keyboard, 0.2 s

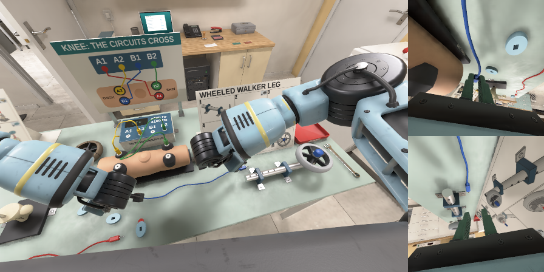R 135 455 289, 62 70 36, -49 -1 87, 26. L -345 494 167, -67 71 21, -28 2 -96, 12. Base. Head -5 50. Camera 558, 0 77 64, 100 0 0

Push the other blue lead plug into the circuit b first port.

R> a29 f24 s9 L> a36 s9 x12
